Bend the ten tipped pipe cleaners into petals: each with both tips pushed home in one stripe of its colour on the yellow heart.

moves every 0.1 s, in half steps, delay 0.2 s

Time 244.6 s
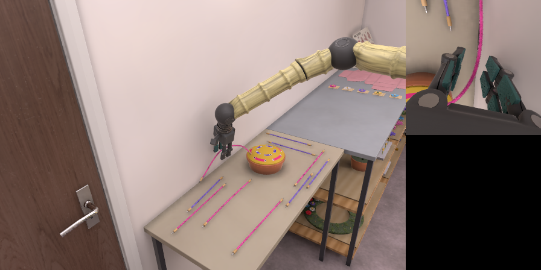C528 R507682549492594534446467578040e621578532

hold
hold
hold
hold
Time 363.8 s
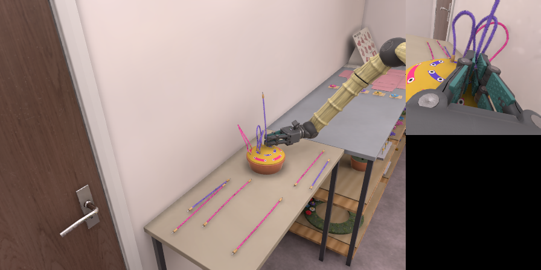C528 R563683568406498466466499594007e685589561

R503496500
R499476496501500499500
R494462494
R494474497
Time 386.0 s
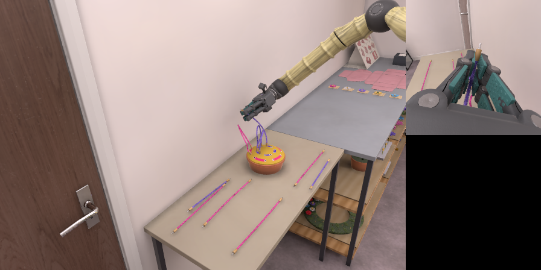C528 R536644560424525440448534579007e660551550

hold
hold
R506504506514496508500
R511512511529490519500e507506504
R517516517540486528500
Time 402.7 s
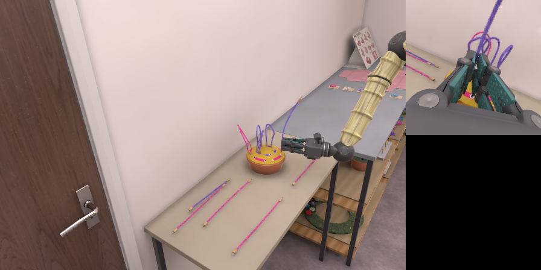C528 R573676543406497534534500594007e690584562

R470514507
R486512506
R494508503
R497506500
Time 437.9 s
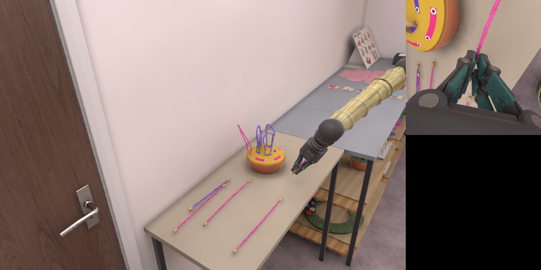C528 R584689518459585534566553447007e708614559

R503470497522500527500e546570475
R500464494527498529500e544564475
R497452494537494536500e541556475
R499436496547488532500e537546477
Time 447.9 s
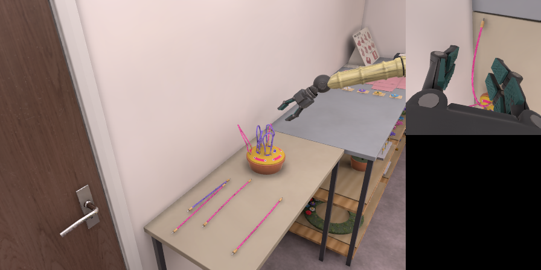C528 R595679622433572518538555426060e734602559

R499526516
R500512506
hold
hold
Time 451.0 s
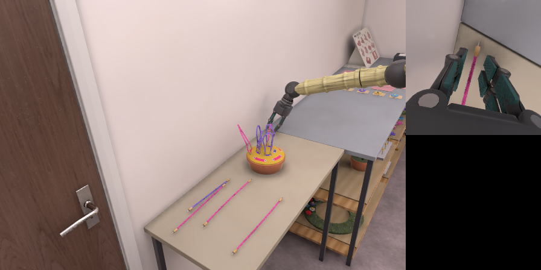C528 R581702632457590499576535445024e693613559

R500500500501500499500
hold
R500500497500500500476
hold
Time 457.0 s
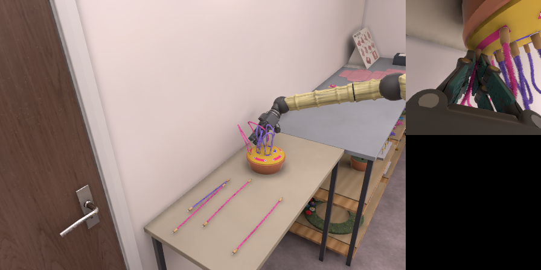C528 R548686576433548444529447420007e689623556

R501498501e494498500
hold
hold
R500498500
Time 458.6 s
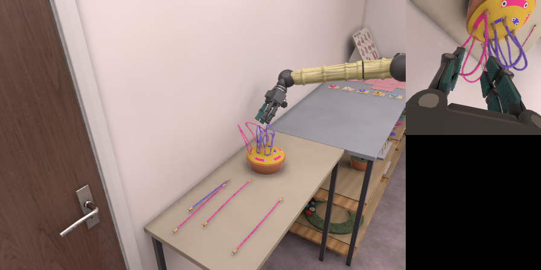C528 R556660581445569453533467412040e698603561

R431472424517490491500
R431470424517490491500
R436470426518490493500
R438472429518490493500
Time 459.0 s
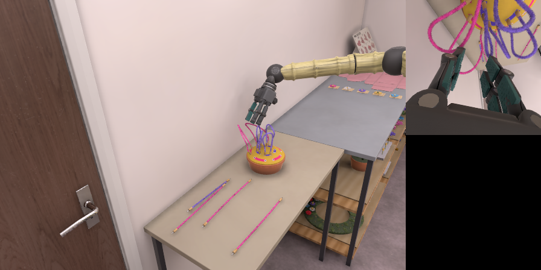C528 R543655567453578458537475411040e685596561

R438472429517490491500e431472485
R436474426517490491500
R431480424517490491500
R433490423518490490500
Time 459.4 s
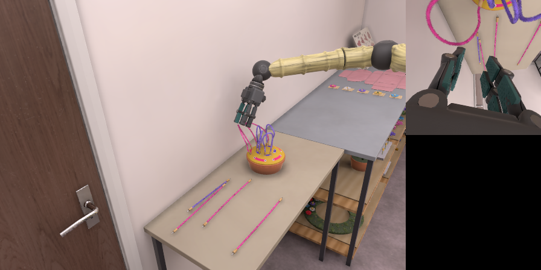C528 R528649551461585466543484411040e670589558

R431502424517488491500
R433518426515488490500
R437532430515490490500
R438538429515490490500e410504452
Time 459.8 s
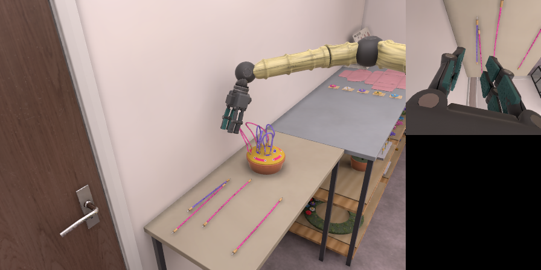C528 R513650535470592474550491414040e649583550

R437542427515488490500
R434542427515488490500
R433542426515488490500
R434544424515488490500
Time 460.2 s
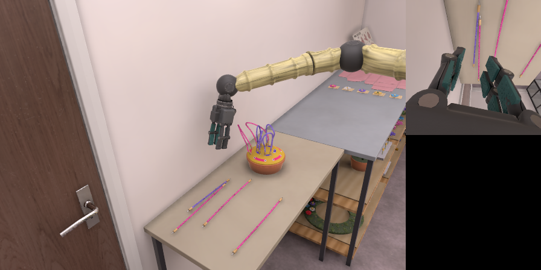C528 R499659519480596482557496418040e628584538

R434544424514488489500
R436544426514488489500
R440550433515488487500
R448554441515488487500
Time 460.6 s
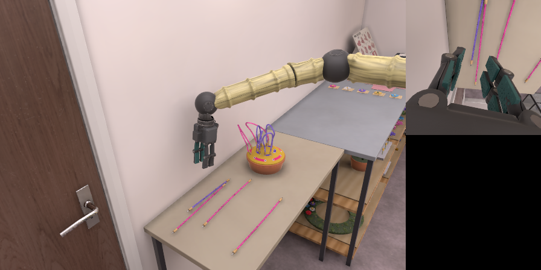C528 R484669503491599491565499424040e606588517

R463564458513488490500
R477574475511490491500
R490578490508494494500
R499574499506496497500
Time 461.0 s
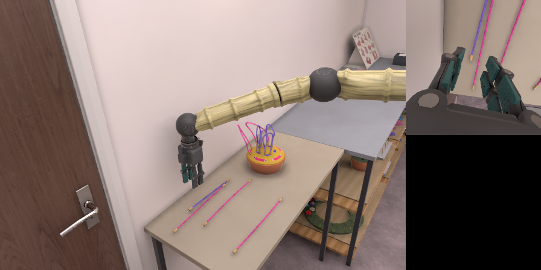C528 R475682493500600499571499430040e592597495

R503556503
R501536501
R500516503
hold
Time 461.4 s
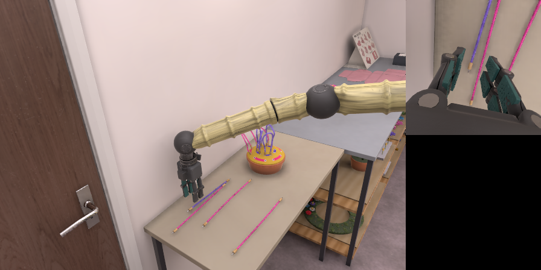C528 R475695493502600502572500431040e589605488

hold
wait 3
R501500501
hold
hold
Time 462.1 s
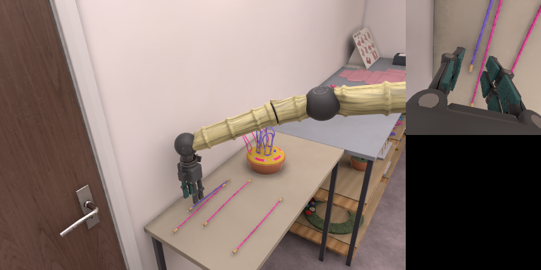C528 R475696493502600502572500431040e589606488

hold
R499514496500500500487
R497530494500502500473
R499540493
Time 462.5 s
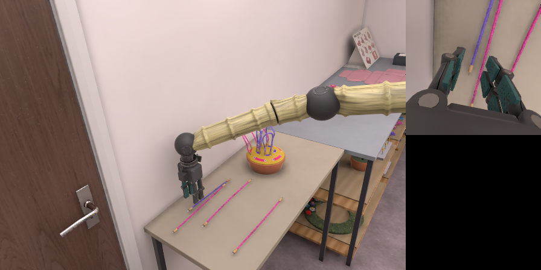C528 R475696494502600502572500431039e589606487

R497540494
R500534497
R500526497
R500516500
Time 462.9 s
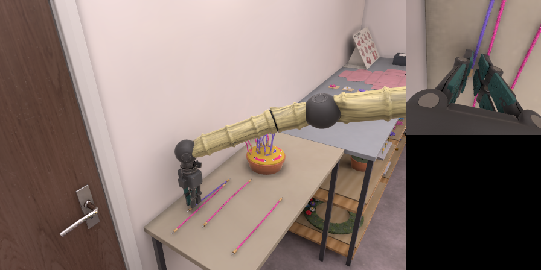C528 R474705492502600502572500430013e588613480

R500512500
hold
R500510500501502499494
R500510500501502499494
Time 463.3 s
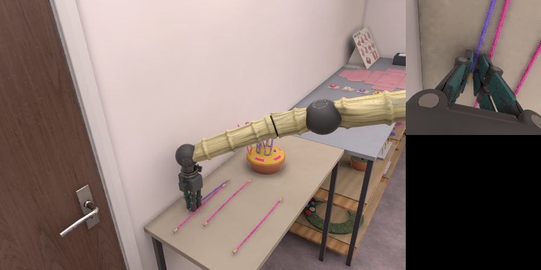C528 R474707492501600502572500430013e587614479

R500510500501500499494
hold
hold
hold
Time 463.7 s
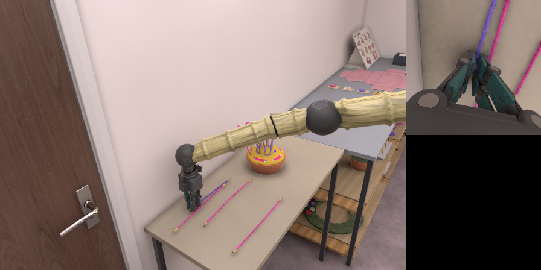C528 R474707492502600502572500430007e587614478

hold
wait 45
R500502500500500500500
hold
hold
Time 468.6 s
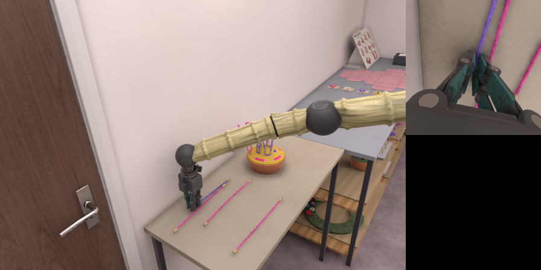C528 R474707492501600501572500430007e587614479

hold
R500500500500500500500
hold
R500500500
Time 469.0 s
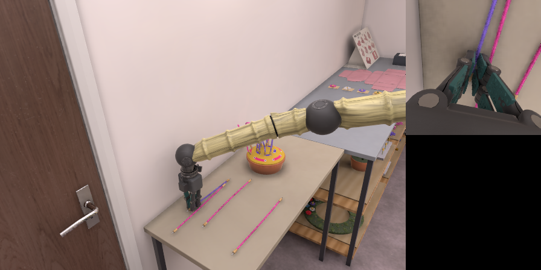C528 R474707493501600501572500430007e587614479

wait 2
R500500500500500500506
hold
R501500499500500500495
hold
R500500500
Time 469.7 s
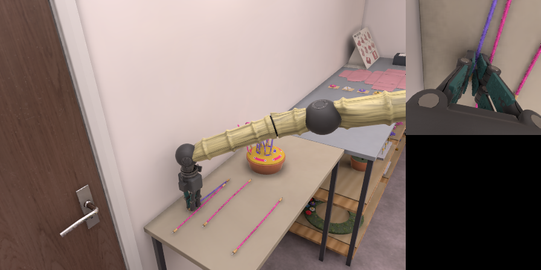C528 R474707493501600501571500430007e588614479

hold
hold
hold
R500500500500500500510
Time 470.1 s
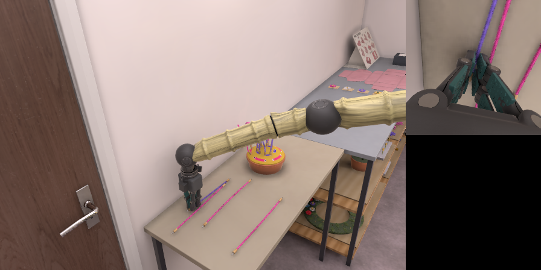C528 R474707493501600501571500430007e587614479

R500500500500500500506
hold
hold
hold
hold
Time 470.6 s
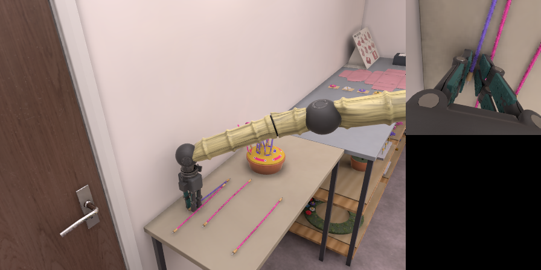C528 R474707493501600501572500430017e587614479

hold
hold
R501504499
R503512497501500499500
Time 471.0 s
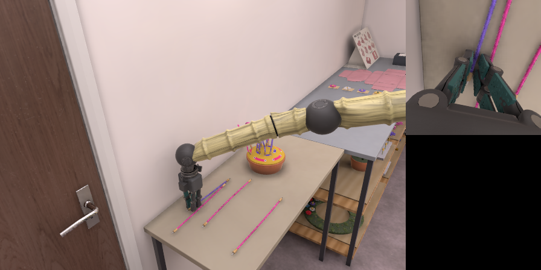C528 R474707493501600501571500430013e587614479

R503516497
hold
R503516497500500497494
R503516497500500497494
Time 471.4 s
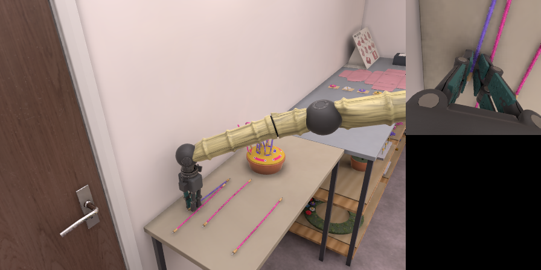C528 R474707493501600501571500430013e587614479

R503516497501500499495
hold
hold
hold
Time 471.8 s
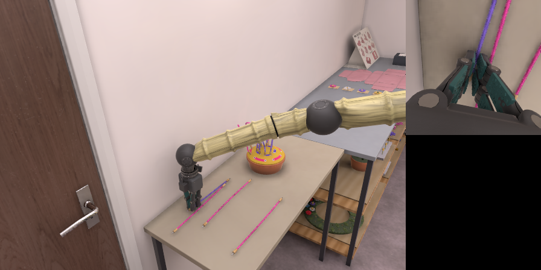C528 R474707493501600501571500430007e588614479

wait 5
R499502501500500500500
hold
R500502500
hold
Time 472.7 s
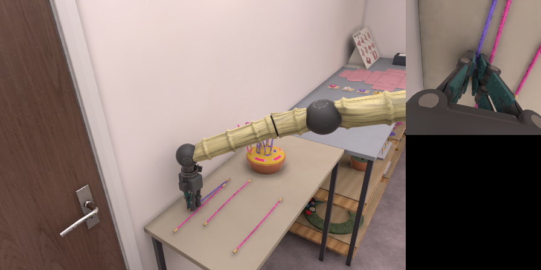C528 R474707493500600501571500430007e588614480

hold
hold
hold
R500500500
hold
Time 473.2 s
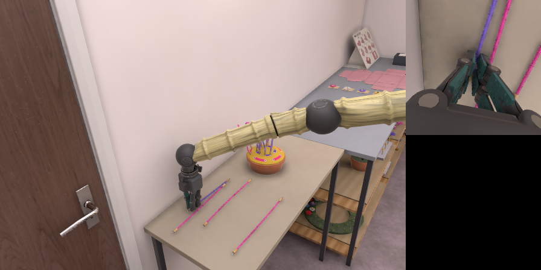C528 R474707492501600501571500430007e588614480

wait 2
R500500500500500500503
hold
R500500500500500500495
R500500500500500500490
hold
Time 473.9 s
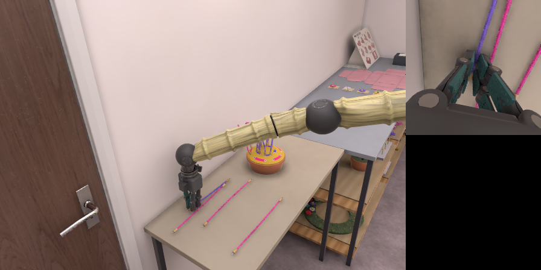C528 R474707493501600501571500430008e588614479

hold
hold
hold
R503500497501500499512
R503498497503500497518
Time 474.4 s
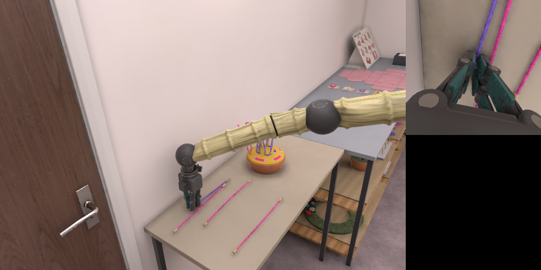C528 R474707493501600501571500430007e588614479

R503482497
R501466499500500500520
R501458501
R500460500
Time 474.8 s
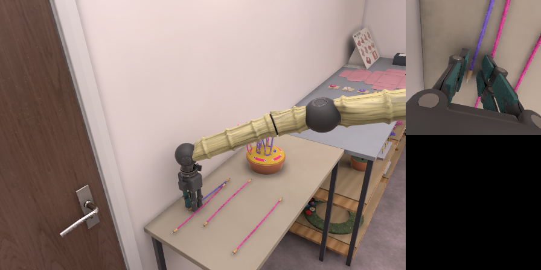C528 R474702492502600502571500430038e588611482

R499470499
R499478499
hold
hold
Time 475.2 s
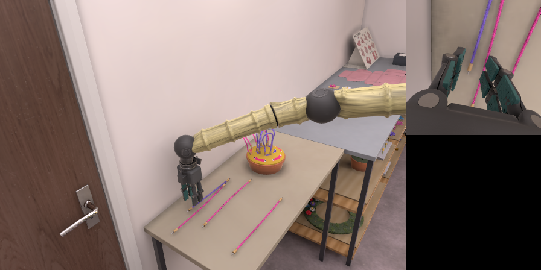C528 R474696492502600502571500430038e589606486

R500500500
hold
R501502499500500500491
R501516499
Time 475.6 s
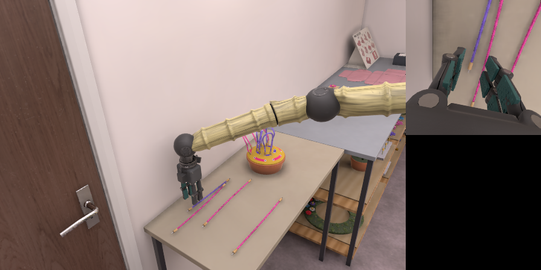C528 R474696492502600502571500430038e589606486

R499530499499500499482
R497540497
R499542499
R501540499
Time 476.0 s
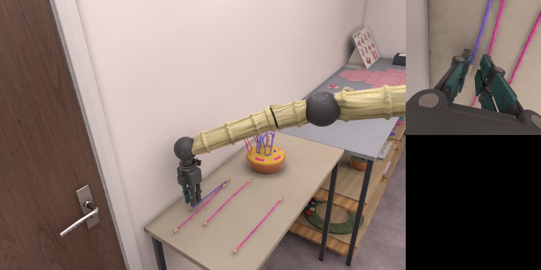C528 R474702492502600501571499430019e587611481

R500530500501498501500
R499520499
R501520499
hold
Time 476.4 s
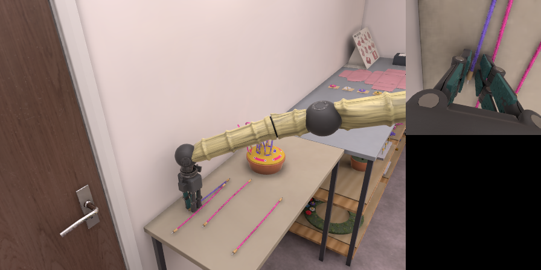C528 R474707492501600501572500430019e587615476

R501520499501500499490
R501520499503500497490
R501520499503500497490
R501518496500500497495
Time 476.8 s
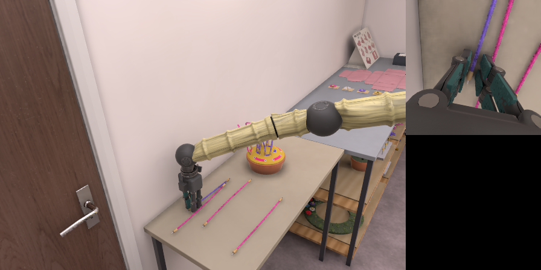C528 R474707492501600501572500430008e587615476

hold
hold
R503518497503500497500
hold
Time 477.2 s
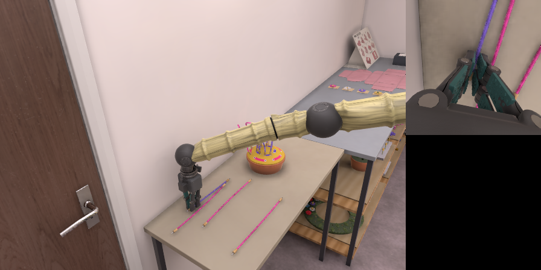C528 R473707492501600501572500430007e586615475

hold
R499494496504494501500
R497468494509488506500
R493440496513478513500
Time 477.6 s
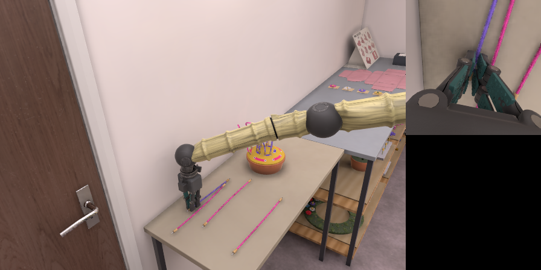C528 R473707492501600502573501431007e587614478

R493422496519470518500
R491422497526462522500
R489430497530454524500
R491434497533452521500
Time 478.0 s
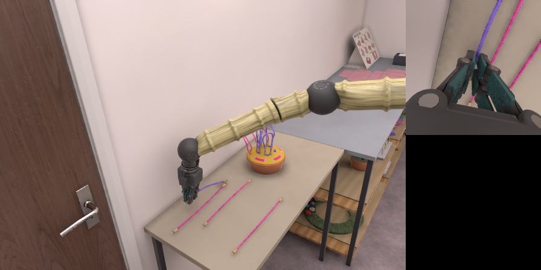C528 R471692491486598517585521451007e592597496

R496434499534452519500
R510436507533454518500
R530440515533460515500
R553444529531464514500
